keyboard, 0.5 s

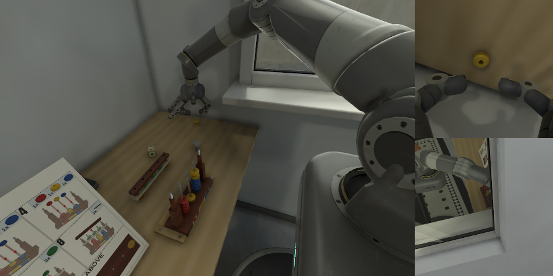R -86 449 839, -2 98 20, -100 -2 -4, 40, tips 0 -34 158, 30 121 161, 0 29 160, -30 125 157. Base. Camera 511, -3 59 81, 100 5 0

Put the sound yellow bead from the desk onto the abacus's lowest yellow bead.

> d2 f4 w3 e1 x1
